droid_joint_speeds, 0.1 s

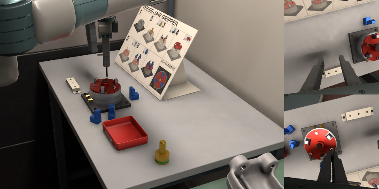R joints 92 -9 -107 79 -85 73 119, 547 179 146, 0 0 -100, 55 84 0, 4. L joints 63 56 -67 101 86 -87 -155, 579 334 144, -4 -20 -98, -27 -94 20, 42. Torso joints 844. Base. Camera -148 -961 735, 53 70 -48, 80 -60 1

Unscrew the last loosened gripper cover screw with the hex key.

[-0.05, 0.00, -0.04, 0.01, -0.05, -0.04, 0.02, 1.00, 0.00, 0.00, 0.00, 0.00, 0.00, 0.00, 0.00, 0.67, 0.000, 0.000, 0.000, 0.00]
